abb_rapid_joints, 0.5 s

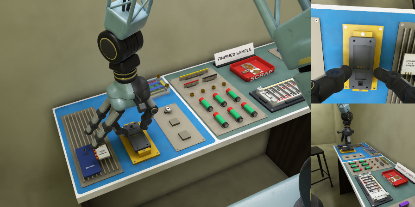R joints -3 39 11 117 -17 24 -63, 620 121 66, 0 0 -100, 0 100 0, 37, tips 0 -32 176, 30 124 157, 0 29 178, -30 126 156. Torso joints 548. Base. Camera -24 287 670, 73 -28 -62, -40 -91 -7
MoveAbsJ [-3.2,39.4,10.9,117.4,-17.1,24.4,-62.6], vmax, fine, tool0;
g_MoveTo 37.0;
Set_thumb [0.0,-31.7,175.7];
Set_index [30.3,124.3,157.3];
Set_middle [0.0,28.6,177.8];
Set_ring [-30.3,125.7,156.1];
Set_torso [548.4];
Set_base [0.0,0.0,0.0];

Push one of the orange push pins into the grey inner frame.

MoveAbsJ [-2.6,38.1,11.6,117.5,-16.7,25.7,-62.9], vmax, fine, tool0;
g_MoveTo 40.6;
Set_thumb [0.0,-34.2,176.7];
Set_index [30.3,124.5,157.1];
Set_middle [0.0,31.6,178.8];
Set_ring [-30.3,124.3,156.5];
Set_base [0.1,0.0,0.0];
